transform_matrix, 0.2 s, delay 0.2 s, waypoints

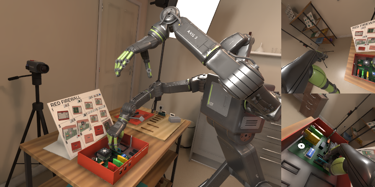R 593 -97 44, 6 5 -100, 70 71 8, 0, tips 17 41 124, 29 53 125, 5 53 124, -10 43 56, -22 42 51. L 577 120 479, 0 0 -100, -100 0 0, 96, tips 15 12 123, 21 -106 124, 4 -106 125, -13 -107 122, -28 -104 102. Base. Camera 708 724 568, -25 -93 -25, -97 23 11
right matrix: -0.710 0.702 0.059 0.593 0.704 0.708 0.054 -0.097 -0.004 0.080 -0.997 0.044; gripper: 0.000; thumb: 0.017 0.041 0.124; index: 0.029 0.053 0.125; middle: 0.005 0.053 0.124; ring: -0.010 0.043 0.056; little: -0.022 0.042 0.051
left matrix: 0.000 -1.000 -0.001 0.577 -1.000 0.000 0.002 0.120 -0.002 0.001 -1.000 0.479; gripper: 0.096; thumb: 0.015 0.012 0.123; index: 0.021 -0.106 0.124; middle: 0.004 -0.106 0.125; ring: -0.013 -0.107 0.122; little: -0.028 -0.104 0.102
base: 0.000 0.000 0.000

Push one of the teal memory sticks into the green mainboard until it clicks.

right matrix: -0.713 0.699 0.045 0.589 0.701 0.712 0.046 -0.096 0.000 0.064 -0.998 0.040; thumb: 0.020 0.078 0.103; index: 0.019 0.037 0.116; middle: 0.005 0.037 0.115
left matrix: 0.001 -1.000 -0.001 0.578 -1.000 -0.001 0.001 0.120 -0.001 0.001 -1.000 0.478
base: 0.000 0.000 0.001
